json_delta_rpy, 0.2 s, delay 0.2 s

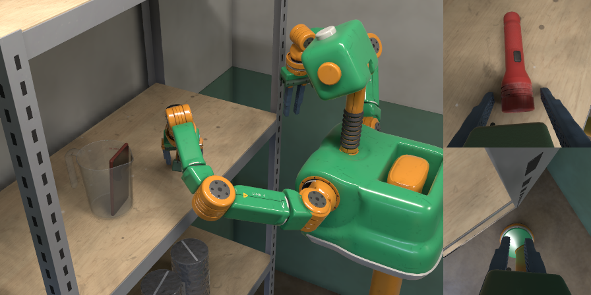R 275 -182 62, 13 -10 -99, -64 -76 -1, 20. L 435 113 26, 29 -45 -85, -85 -53 -1, 66. Camera -247 1095 847, 42 -72 -55, -87 -49 -2

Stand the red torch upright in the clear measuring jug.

{"left": {"position": {"x": -1.0, "y": 0.1, "z": 0.1}}}
